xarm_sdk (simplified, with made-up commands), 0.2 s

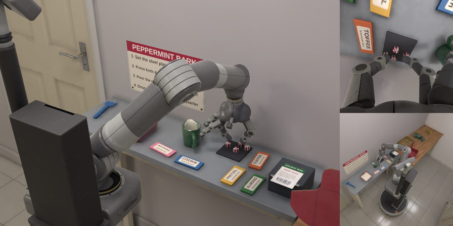R 555 -235 74, 17 4 -99, -18 98 1, 31, tips 0 -29 176, 30 124 157, 0 26 178, -30 125 157. Camera -762 -854 1049, 71 49 -51, 55 -84 -5
arm.set_servo_cartesian([555.2, -234.9, 73.5, 179.7, 9.8, -169.6])
arm.set_gripper_position(174)
arm.move_thumb(0.0, -28.7, 176.2)
arm.move_index(30.3, 124.3, 157.0)
arm.move_middle(0.0, 25.8, 178.1)
arm.move_ring(-30.3, 124.7, 156.7)

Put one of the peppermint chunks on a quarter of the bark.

arm.set_servo_cartesian([555.0, -235.8, 72.0, 179.9, 9.9, -169.6])
arm.set_gripper_position(171)
arm.move_thumb(0.0, -28.5, 176.3)
arm.move_index(30.3, 124.6, 156.7)
arm.move_middle(0.0, 25.7, 178.1)
arm.move_ring(-30.3, 124.7, 156.6)
